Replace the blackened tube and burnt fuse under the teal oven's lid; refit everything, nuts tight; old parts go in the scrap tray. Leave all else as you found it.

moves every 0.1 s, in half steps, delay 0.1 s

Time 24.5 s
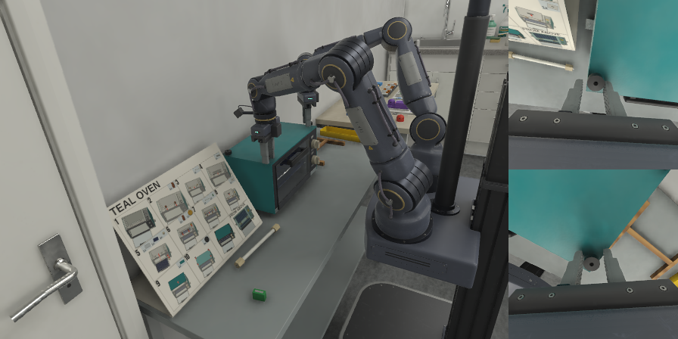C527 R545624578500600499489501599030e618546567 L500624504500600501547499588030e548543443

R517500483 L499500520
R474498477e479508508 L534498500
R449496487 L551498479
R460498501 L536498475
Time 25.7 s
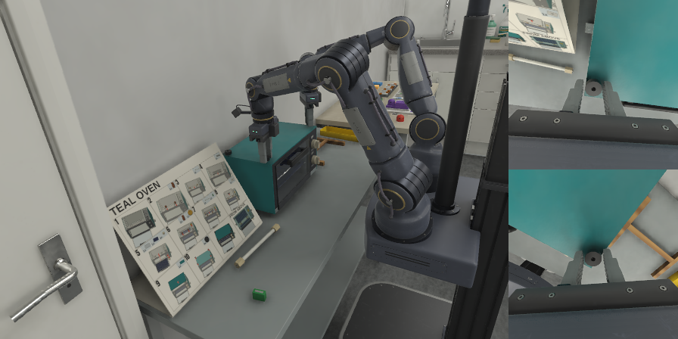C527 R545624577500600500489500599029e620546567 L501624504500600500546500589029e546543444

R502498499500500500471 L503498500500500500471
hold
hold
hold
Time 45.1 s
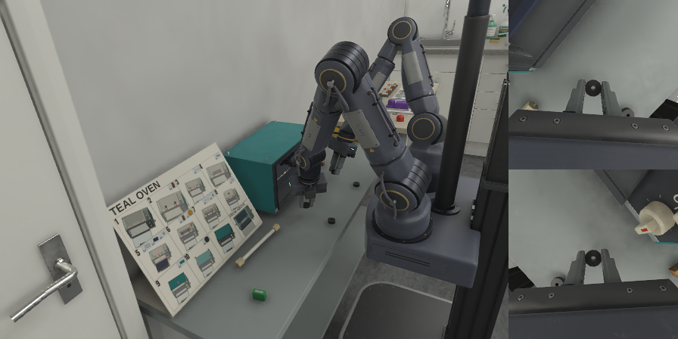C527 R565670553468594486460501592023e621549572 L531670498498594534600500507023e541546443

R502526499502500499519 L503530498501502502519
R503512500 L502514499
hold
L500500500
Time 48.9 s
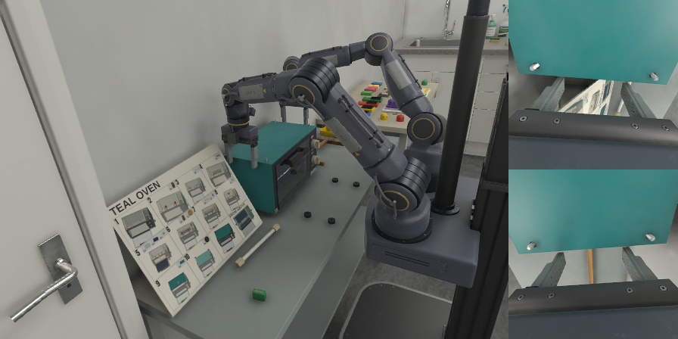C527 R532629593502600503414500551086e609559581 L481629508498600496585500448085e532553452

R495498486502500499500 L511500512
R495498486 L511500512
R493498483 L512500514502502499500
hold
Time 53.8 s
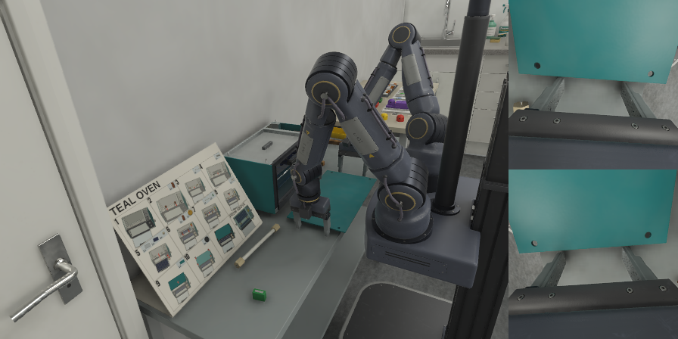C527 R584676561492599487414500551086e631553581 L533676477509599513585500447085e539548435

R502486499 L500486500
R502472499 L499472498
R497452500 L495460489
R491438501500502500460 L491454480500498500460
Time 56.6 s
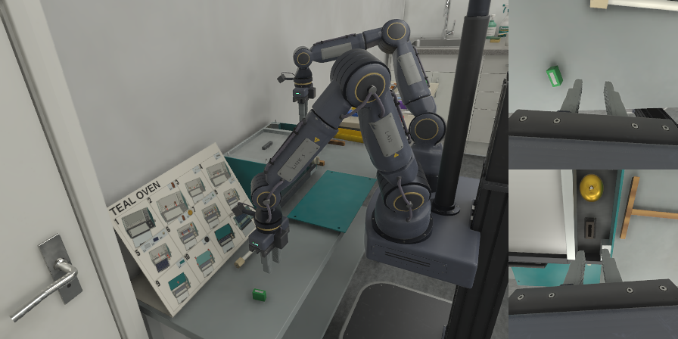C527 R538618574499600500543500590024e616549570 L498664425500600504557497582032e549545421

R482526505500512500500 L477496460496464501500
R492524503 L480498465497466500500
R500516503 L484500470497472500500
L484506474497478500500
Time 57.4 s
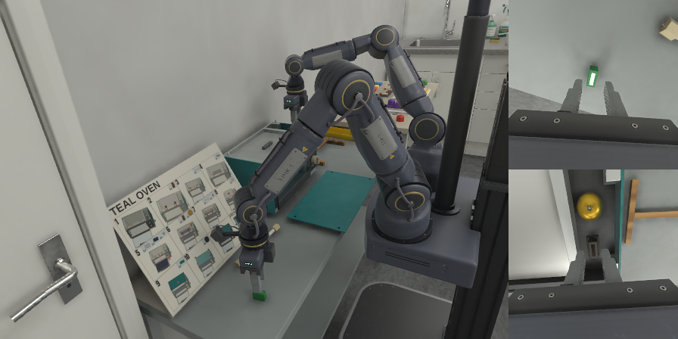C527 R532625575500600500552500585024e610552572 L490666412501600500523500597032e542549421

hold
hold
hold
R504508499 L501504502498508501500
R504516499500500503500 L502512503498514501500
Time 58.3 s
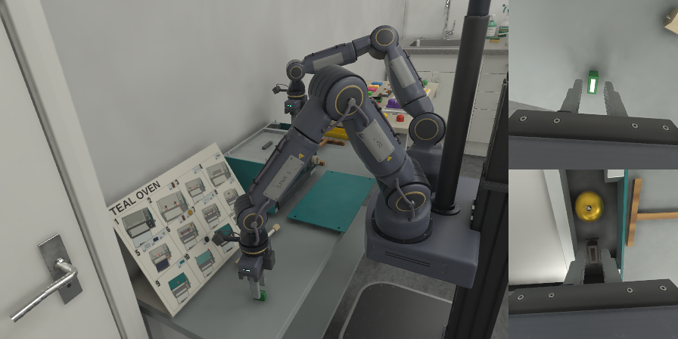C527 R533631575499600500552500585024e609553573 L490672412500600500535500594032e537552420

R503510500
hold
hold
R502498499500500500476 L502498499500500500468
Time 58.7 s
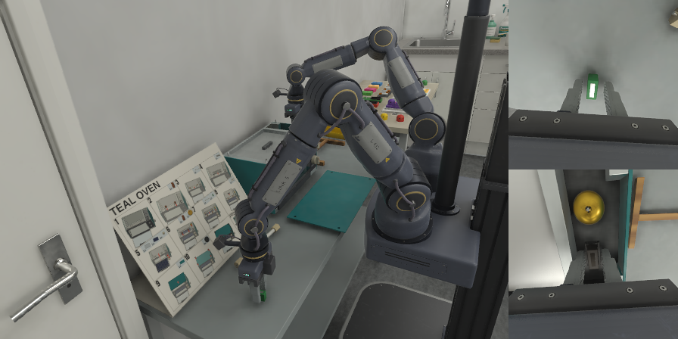C527 R533633575499600500552500585024e609553573 L490674412500600500535500594032e536553420

hold
hold
hold
hold
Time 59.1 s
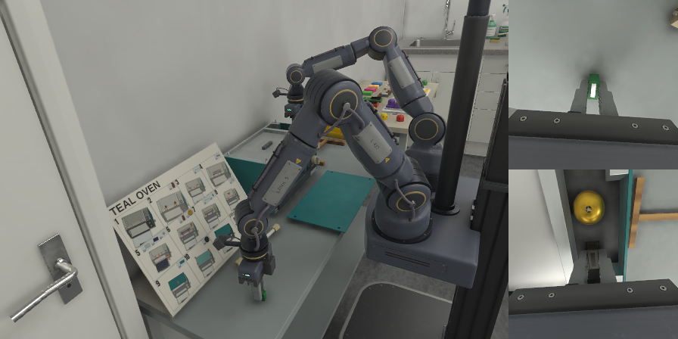C527 R533633575500600500552500585014e609553573 L490674412500600500535500594014e536553420

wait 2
R503492500
R503484500
R503474500
R502464499
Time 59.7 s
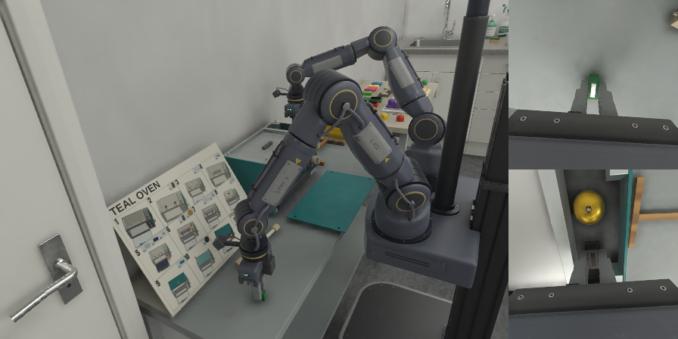C527 R533631575500600500552500585014e609553573 L490674412500600500535500594014e536553420

R502460499
R503462500 L503500500
R503466500 L501500502
R503472500
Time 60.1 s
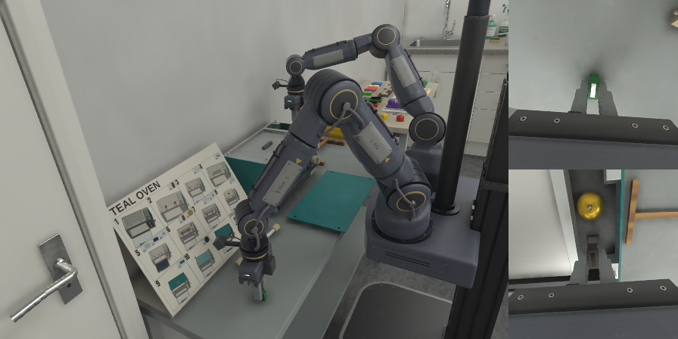C527 R533623575499600500552500585014e611551571 L490674412500600500535500594014e536553420

R503482500
hold
hold
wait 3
R503500500
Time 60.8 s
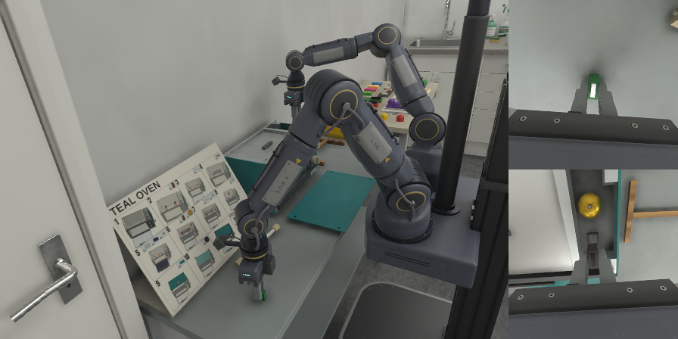C527 R533621575499600500552500585014e611551571 L490674412500600500535500594014e536553420

hold
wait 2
R510496510
R518492526
R533490550500502500500
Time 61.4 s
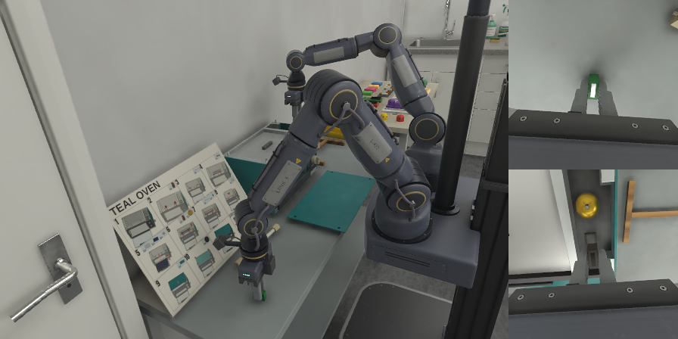C527 R534621577499600500552500585014e611551571 L490674412500600500535500594014e536553420

R545488568
R556496583500502500500
R559506591500504500500
R561518594
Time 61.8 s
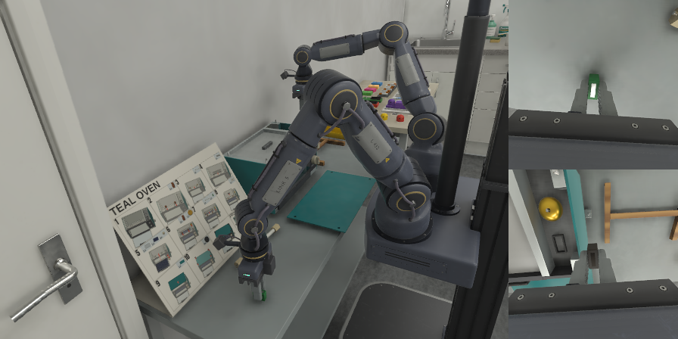C527 R545620595499600500554501584014e620550574 L490674412500600500535500594014e536553420

R559528591502504499500e529512524
R555536586502504499500
R555542586500504500500
R554546584
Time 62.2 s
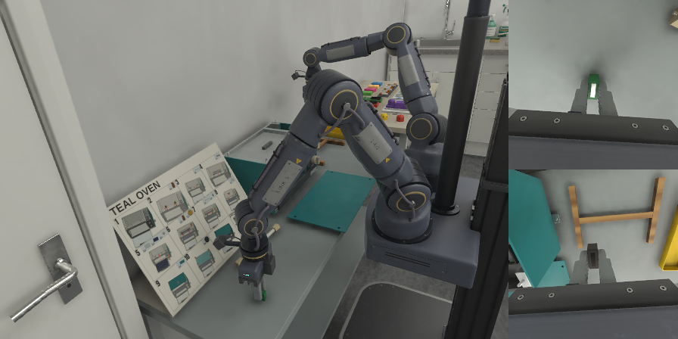C527 R557628615500600500556500583014e626553579 L490674412500600500535500594014e536553420

R553546583501502502500
R555548586503504500500
R553548583502504499500
R553548583500504500500
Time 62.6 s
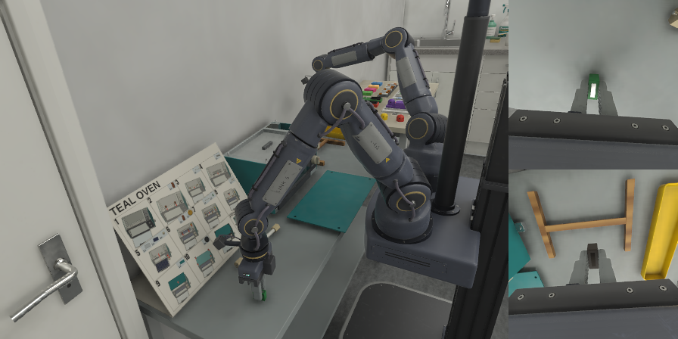C527 R569639634500600500558500581014e627558586 L490674412500600500535500594014e536553420

R553546583
R555546581500502500500
R553546583502504499500
R554548584
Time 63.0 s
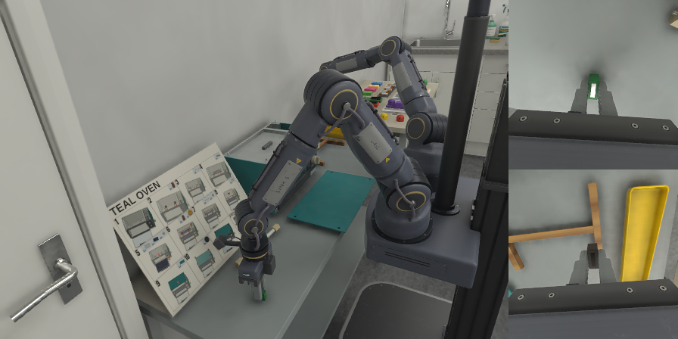C527 R580649652500600500560500580014e628568594 L490674412500600500535500594014e536553420

R554548584e507564544
R549556573501502502500
R542564563501504502500
R522566536
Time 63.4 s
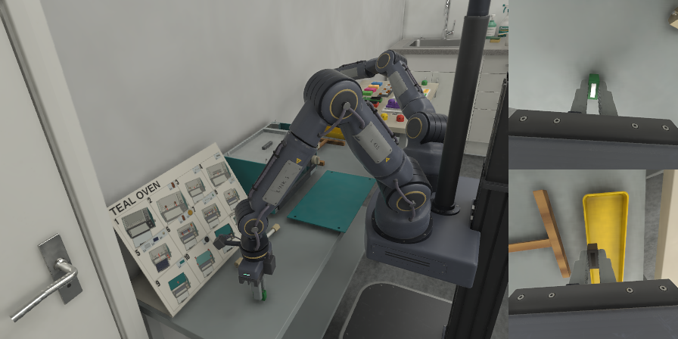C527 R590660667499600500561501579014e629578601 L490674412500600500535500594014e536553420

R508562511
R500544500
R500528497500500500510
R500514497500500500508
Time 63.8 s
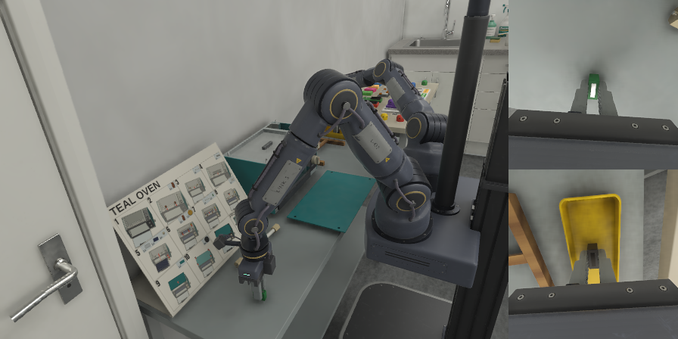C527 R592672670499600500562500579014e628587605 L490674412500600500535500594014e536553420

hold
R502500499
hold
hold
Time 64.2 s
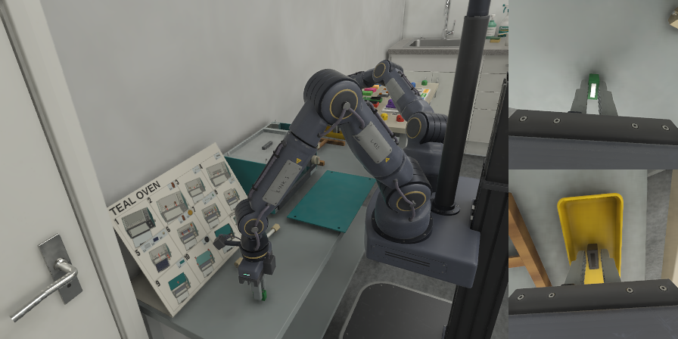C527 R592673670499600500562500579022e628588606 L490674412500600500535500594014e536553420

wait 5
R500496497
hold
hold
hold
R500484500
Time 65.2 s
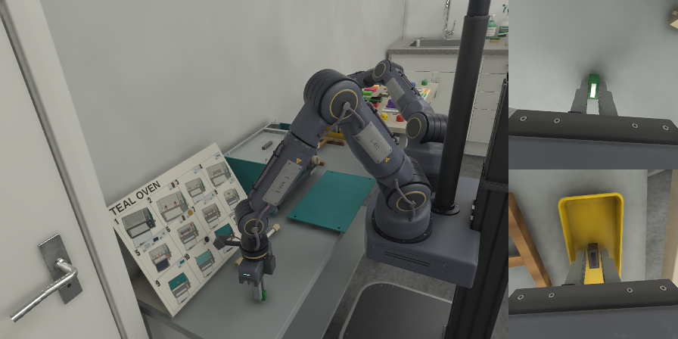C527 R592673670499600500562500579022e628588606 L490674412500600500535500594014e536553420

R499468498
R495450489
R488438479500498500504
R479442466500488500500
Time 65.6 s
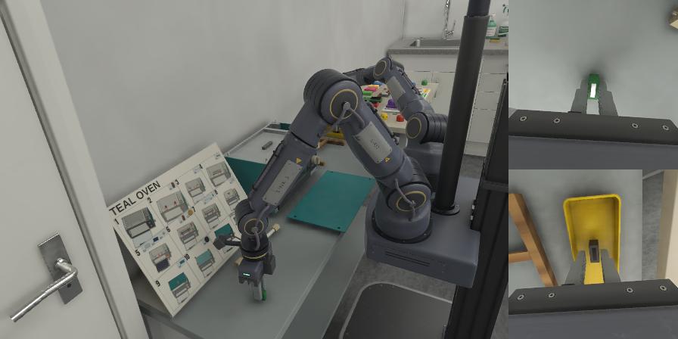C527 R591667669499600500562500579022e628585604 L490674412500600500535500594014e536553420

R470456453500478500500
R458458437500472500500
R450456425500470500500
R443452418500466500500
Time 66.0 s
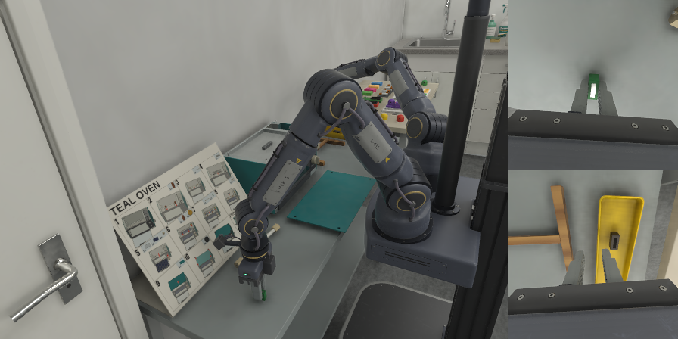C527 R583655658499600500547500588026e628571597 L490674412500600500535500594014e536553420

R442450416500466500500
R444450417500468500500e498466472
R444452417500468500500
R445452419500468500500
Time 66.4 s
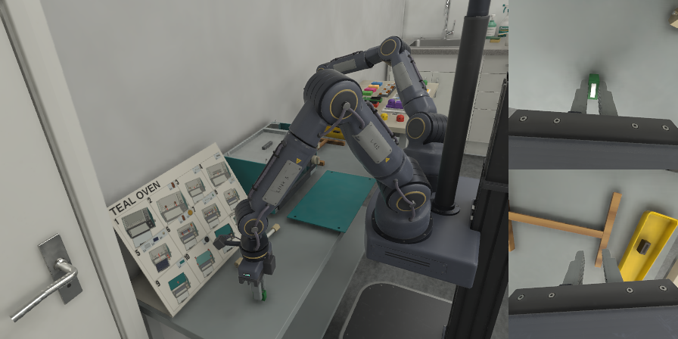C527 R571646642499600501526500596026e628564591 L490674412500600500535500594014e536553420

R443450418498466501500
R445452419499468498500
R445454419499468498500
R445452419500468500500
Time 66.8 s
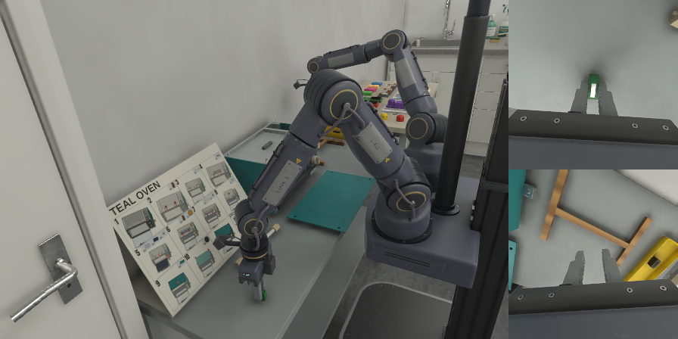C527 R559635624500600500501500600026e625558585 L490674412500600500535500594014e536553420

R444452417498468501500
R444456417498466501500
R442460416500464500500
R442466416500464500500
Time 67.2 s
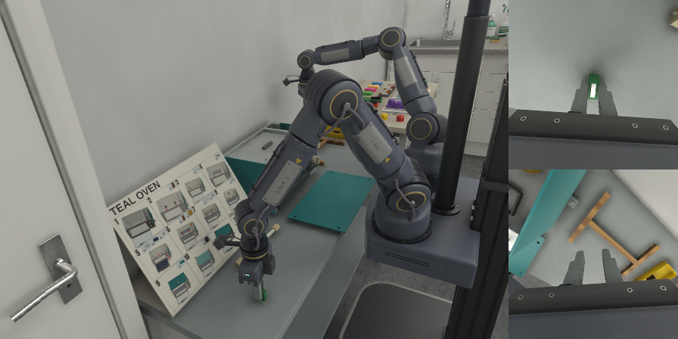C527 R546625606500600500476500597026e620556581 L490674412500600500535500594014e536553420

R440474415500468500500
R442482414500470500500e452510490
R441486412500470500500e449514489
R439492413498470501500
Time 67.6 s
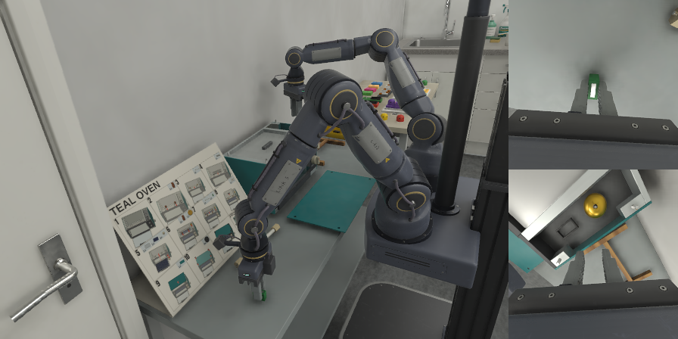C527 R531619584500600500450500587026e608557577 L490674412500600500535500594014e536553420

R437496407498468501500
R440498410501468502500
R439498409501468502500
R438500411500468500500
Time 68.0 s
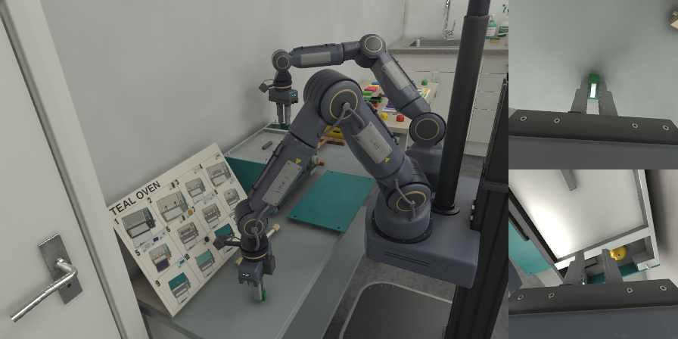C527 R517618564500600500430499572026e593561570 L490674412500600500535500594014e536553420

R443500418500470500500
R453502430500472500500
R466506448498478501500
R480514468500488503500
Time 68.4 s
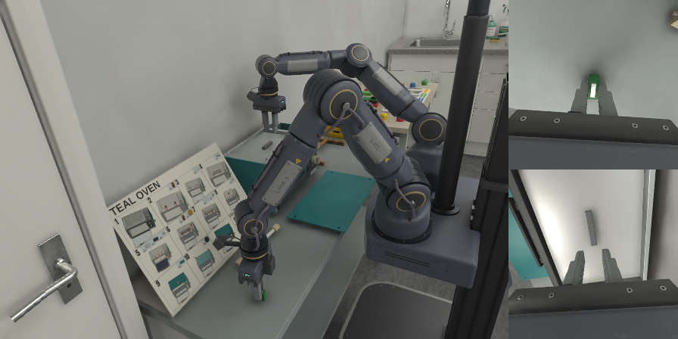C527 R506619549500600500418500557026e583565563 L490674412500600500535500594014e536553420

R490520485
R498514494
R503504500500500500500
hold
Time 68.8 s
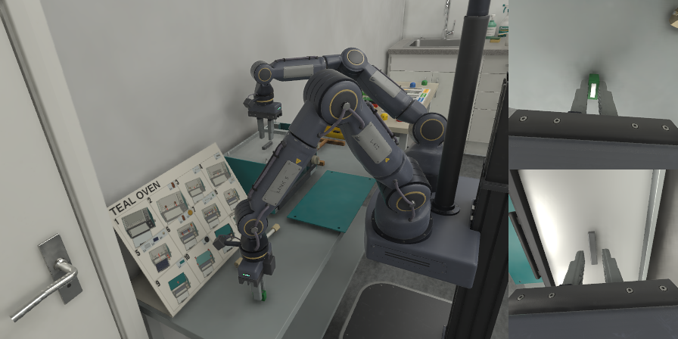C527 R502622544500600500415499552026e579567561 L490674412500600500535500594014e536553420

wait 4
R504498502
hold
hold
hold
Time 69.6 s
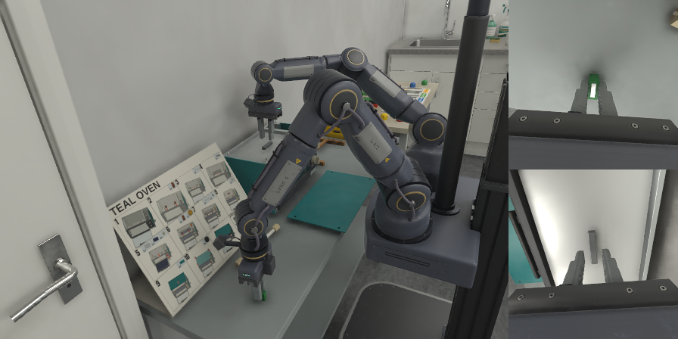C527 R503622544500600500415499552026e580567561 L490674412500600500535500594014e536553420

R503506500
R503514500
R501524502
R501530502
R503526500
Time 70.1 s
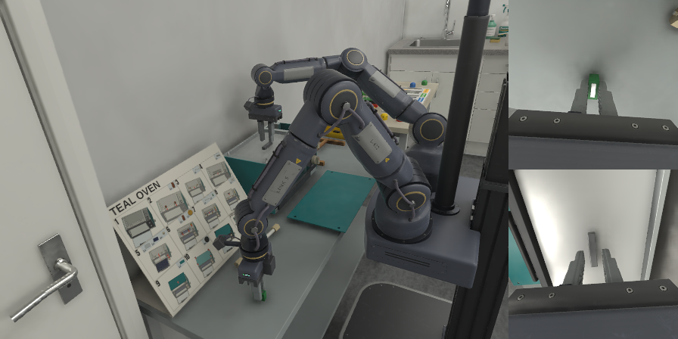C527 R502626545500600500415499552026e579568562 L490674412500600500535500594014e536553420

R504516499e495512511
R503506500e496510508
hold
hold
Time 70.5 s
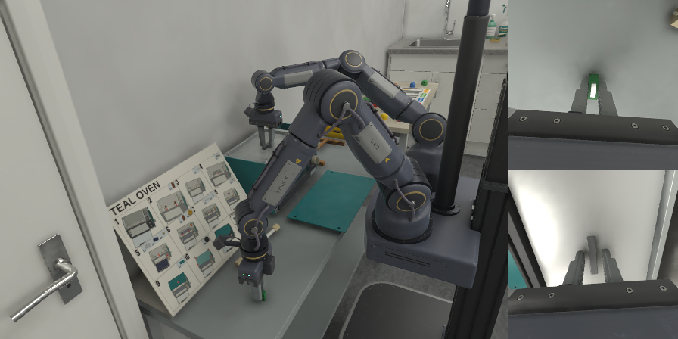C527 R502630545500600500415499552026e579569563 L490674412500600500535500594014e536553420

R502498499498500501474
hold
hold
hold
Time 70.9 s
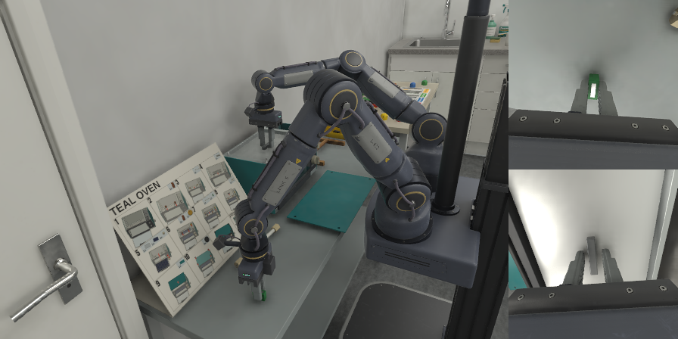C527 R502630544499600500415500552024e579569563 L490674412500600500535500594014e536553420

hold
hold
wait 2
R504488502 L503486500
R504472502 L505470507
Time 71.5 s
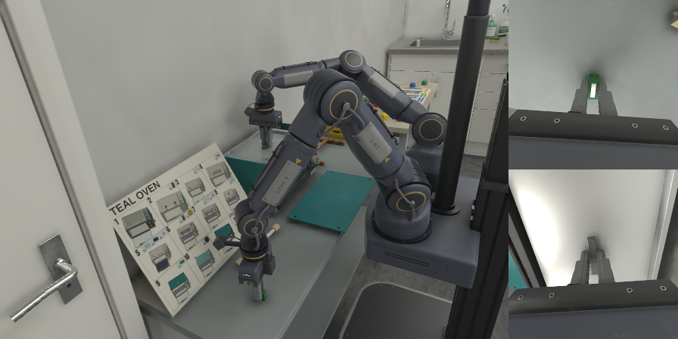C527 R502630544499600500415500552011e579569563 L490674412500600500535500594014e536553420

R506444498 L511452526500502500500
R515428497 L518442551
R548442488500500500500 L524442573500502500500
R581464480 L530446589500504500500
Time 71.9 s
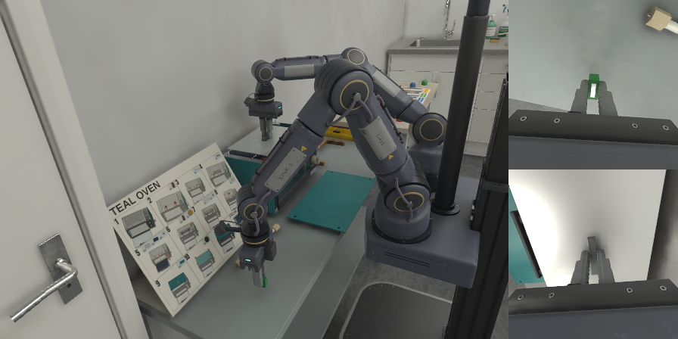C527 R503620544499600500415499552011e581566561 L492665417500600500536500593014e544547422

R596484477 L533450592500504500500
R601494473 L531450593500504500500
R603498472 L530450591
R603498472 L530450591500502500500
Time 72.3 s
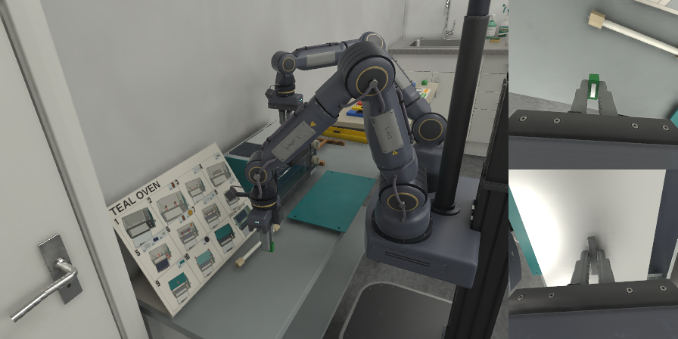C527 R525615538499600500415499552011e602552566 L499652440500600499539501592014e556541424

R604500471e579468505 L532450595502504499500
R601504473 L531450593502504499500
R597516474 L529450594
R592530475 L531450593500504500500
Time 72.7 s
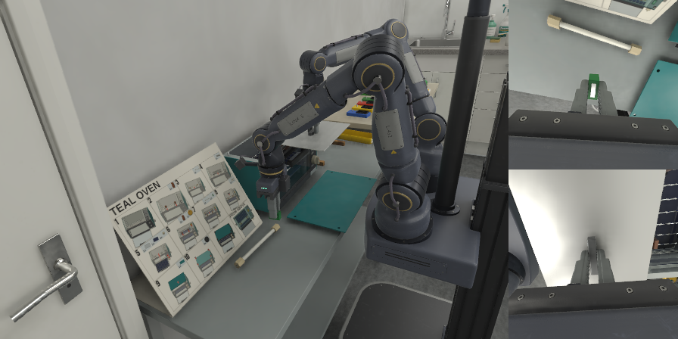C527 R545616533499600500415499552011e616547566 L504643458500600499541501591014e559540424

R577554481 L530452591
R559576486 L530450591502504499500
R535590490 L528450593503504500500
R518598495 L529452594
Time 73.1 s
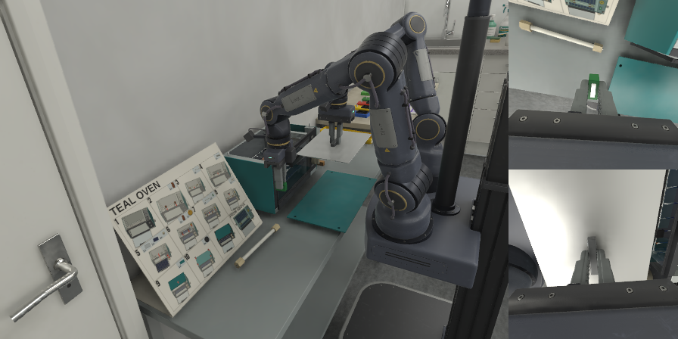C527 R562628528499600500415499552011e627543565 L511632478500600499543501590014e559539428

R508602497 L530454596500504500500
R503600498 L530458596
R502600499 L530464599500504500500
R502594499e427536514 L529472601500504500500
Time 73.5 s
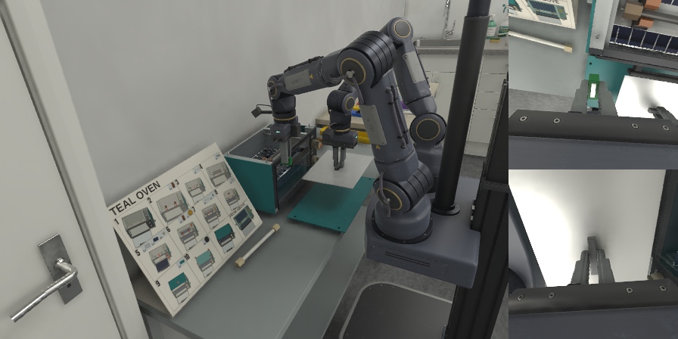C527 R564653528500600500415500552011e611549568 L518621502500600499545501589014e555540440

R502576499 L526480604
R503558500500500500500 L525486605502504499500
R502538499 L525490605
R502522499500500500515 L522496604501504502500
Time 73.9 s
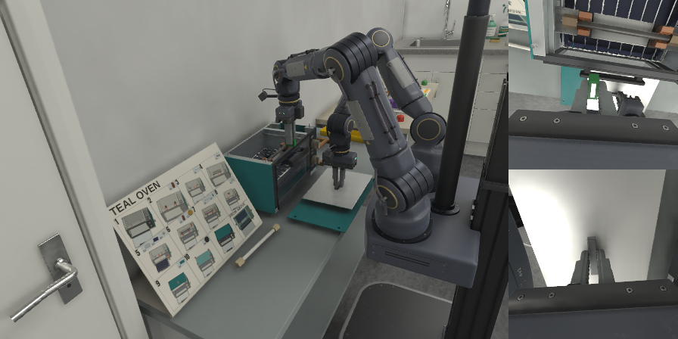C527 R564669528500600499415500552011e600555569 L523617526501600499548501588014e551543457

R502510499 L521498607501504502500
L520500606
L521500607503502500500
L522500604501504502500
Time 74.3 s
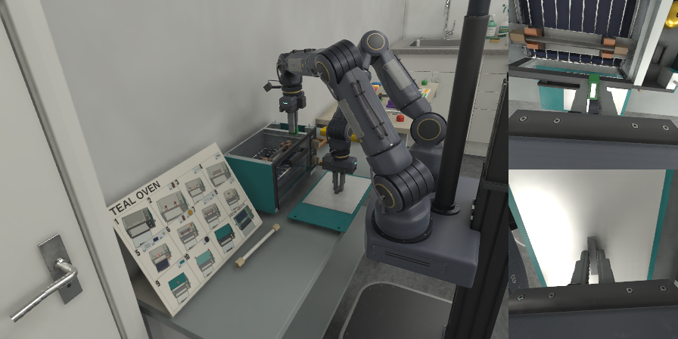C527 R564671528500600500415500552011e599556569 L527617547500600499549501587014e550548473

L522498604500504500500
L519504601500504500500
L514532573
L510556542
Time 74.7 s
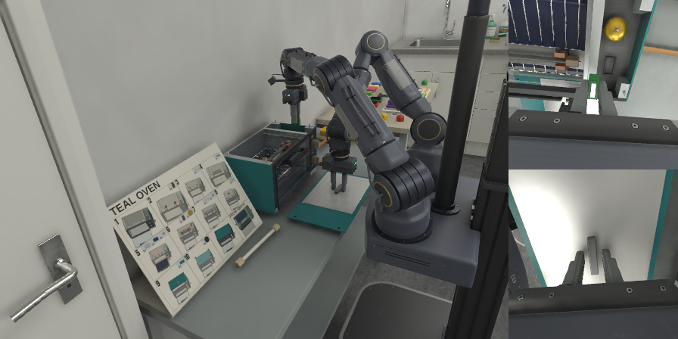C527 R564671528500600499415500552026e599556569 L532618572500600498552501585014e553565498

L503550518503500500500
L500534503
L499516498
hold
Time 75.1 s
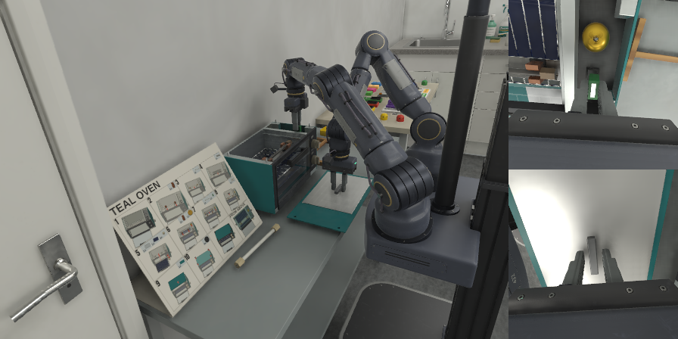C527 R564671528500600499415500552026e599556569 L533628576500600499552501585014e552567500

L500498497
hold
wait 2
R499500498
R498500497 L501498494
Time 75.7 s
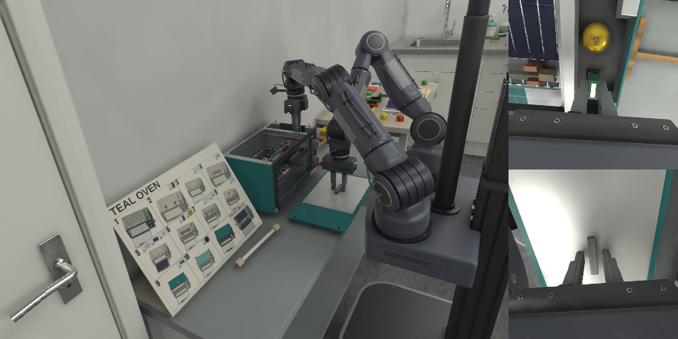C527 R564671528500600499415500552026e599556569 L532629576500600499552501585014e552567500

hold
hold
hold
L502502499
R500500497 L502506499503500500500
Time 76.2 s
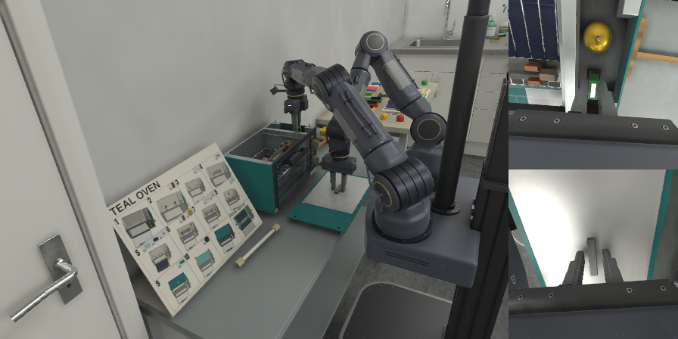C527 R564671528500600499415500552026e599556569 L532629576500600499552501585014e552567500

L500510497
L500510497
L500510497
L500510497
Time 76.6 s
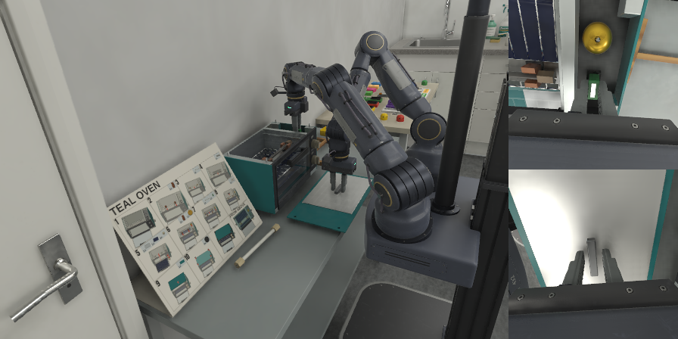C527 R564671528500600499415500552026e599556569 L533631576500600500552500585014e552566499

hold
L500504497
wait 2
L500510497
L500518497
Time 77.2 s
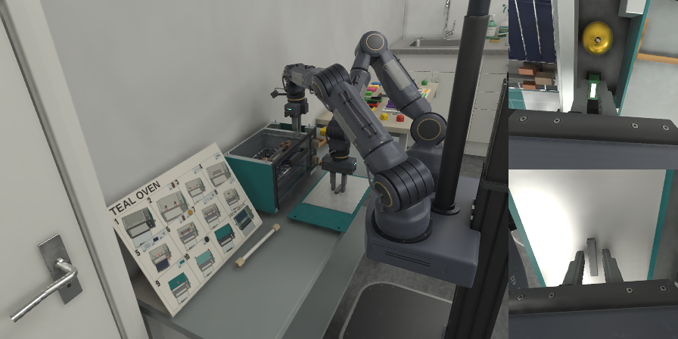C527 R564671528500600499415500552026e598556569 L532632576500600501552499585014e551566499

L500524497
L500528497
L500530497
hold
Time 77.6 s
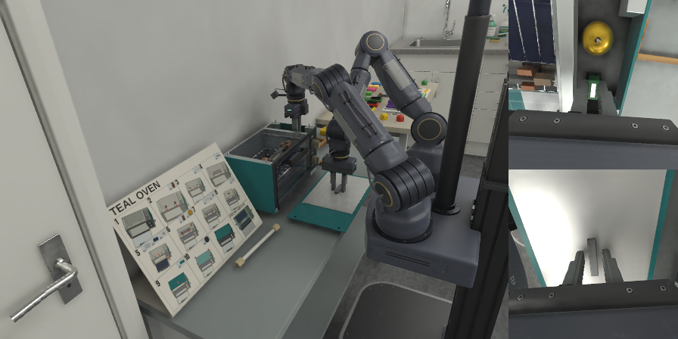C527 R564671527500600499415500552026e598556569 L533633576500600501552499585014e551567499

hold
L500518497
L500506497
L500500497
L500498497
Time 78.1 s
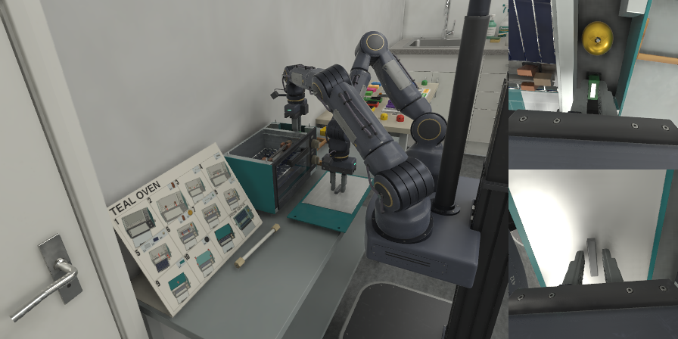C527 R564672528500600499415500552026e599556569 L532633576500600500552500585014e551567499

L500496497
hold
hold
L500496497500500500510
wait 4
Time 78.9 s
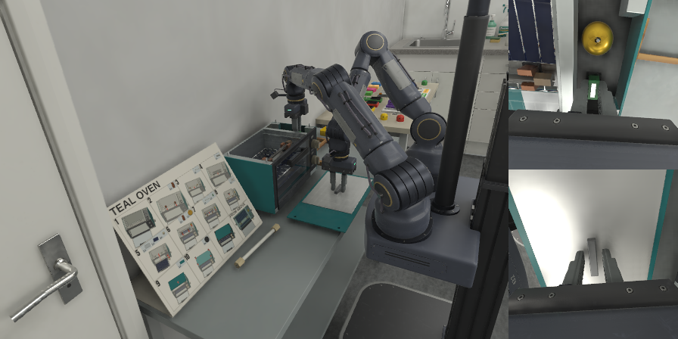C527 R564671528500600499415500552026e599556569 L532633576500600500552500585014e551567499

hold
L503494498
L503480498
L499458496
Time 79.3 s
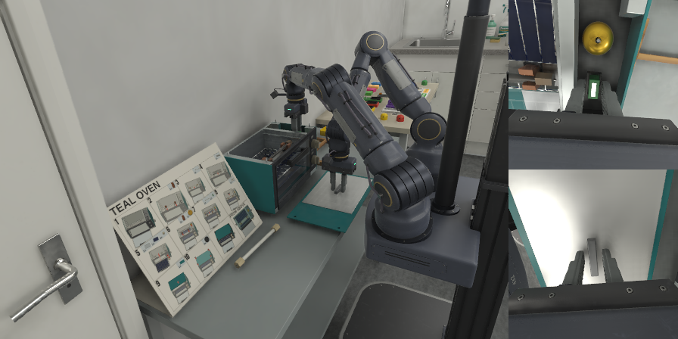C527 R564671528500600499415500552026e599556569 L532632575500600500552500585024e551567499

L497438492
L494442485500506500493
L490462478500516500500
L485484471498526501500
